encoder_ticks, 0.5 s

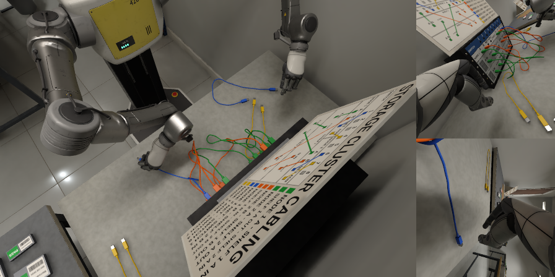R joints 96 37 -120 119 91 -101 133, 473 -257 98, -56 -45 -70, 62 -78 1, 8, tips 16 33 134, 17 68 136, 7 47 80, -11 43 71. L joints 96 86 -132 105 21 18 67, 623 348 193, 14 -21 -97, -66 71 -25, 11, tips 15 -31 134, 16 -70 135, 7 -47 80, -11 -43 71. Torso joints 695. Base. Camera 830 -220 941, -29 24 -93, 65 76 -1
3137,2471,687,3401,3084,895,3563,8,16,33,134,17,68,136,7,47,80,-11,43,71,3144,3021,551,3242,2287,2256,2815,11,15,-31,134,16,-70,135,7,-47,80,-11,-43,71,695,0,0,2048

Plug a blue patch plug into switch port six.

3095,2487,699,3361,3159,920,3643,8,15,33,134,17,69,135,7,47,80,-11,44,70,3142,3021,552,3242,2288,2257,2814,12,15,-31,134,16,-70,136,7,-47,79,-11,-43,71,695,0,0,2048
